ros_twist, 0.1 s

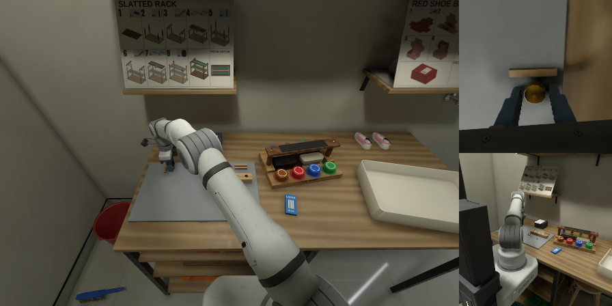R 650 427 26, 0 0 -100, 100 6 0, 35. Base. Head 0 44. Camera 6 150 733, 72 0 -69, 0 -100 0

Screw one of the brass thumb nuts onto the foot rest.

twist: {linear: {x: 0.000, y: 0.000, z: 0.000}, angular: {x: 0.00, y: 0.00, z: 0.00}}
gripper: {position: 0.015}
cmd_vel: {linear: {x: 0.000, y: 0.000}, angular: {z: 0.00}}
head: {pan: 0.00, tilt: 0.00}
